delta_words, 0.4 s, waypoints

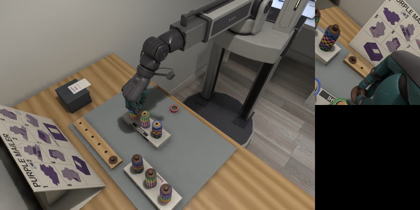R -82 643 521, -1 100 -1, -71 -1 -71, 6, tips 16 37 121, 24 60 122, 6 55 122, -8 28 66, -17 30 57. Base. Camera 805, -1 77 64, 100 1 0

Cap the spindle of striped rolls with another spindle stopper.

R right 23 up 7 away 10 tipaway 1 tipright 1 close 6t500511496i499493498m500496499r500501497l500501500 B500500500
